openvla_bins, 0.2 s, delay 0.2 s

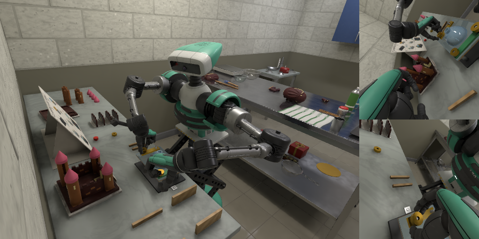R -170 136 962, -8 89 46, 19 -44 88, 30, tips 15 24 124, 24 68 125, 7 70 125, -10 40 66, -21 40 59. L -79 198 646, -46 84 28, 61 53 -59, 16, tips 17 -26 107, 17 -69 108, 6 -44 74, -10 -40 66, -21 -39 60. Base. Camera 658, 7 -89 -45

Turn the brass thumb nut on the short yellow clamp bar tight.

128 128 128 127 140 134 25 129 129 127 128 128 128 127 128 127 128 128 127 128 128 128 128 128 128 128 128 128 41 128 128 128 128 128 128 128 128 128 128 128 128 128 128 128 128 128 128
